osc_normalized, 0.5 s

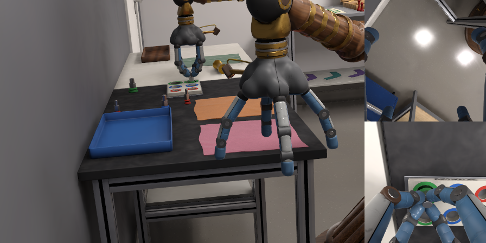R 610 -471 853, 0 0 -100, 70 71 0, 10, tips 0 -14 176, 17 -1 177, -3 16 176, -13 -1 176. L 473 527 891, 0 0 -100, 0 -100 0, 195, tips 0 110 179, 110 0 179, 0 -110 179, -110 0 179. Base. Camera 644 1527 1255, 1 -96 -28, -100 2 -9

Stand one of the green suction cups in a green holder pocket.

[-0.002, 0.004, -0.069, 0.000, 0.000, 0.000, 1.00, 0.000, -0.023, 0.017, 0.033, -0.004, 0.021, 0.010, 0.034, 0.027, -0.037, 0.007, 0.027, -0.002, 0.002, 0.000, 0.000, 0.000, 0.000, -1.00, 0.000, 0.000, 0.000, 0.000, 0.000, 0.000, 0.000, 0.000, 0.000, 0.000, 0.000, 0.000, 0.000, 0.000, 0.000]
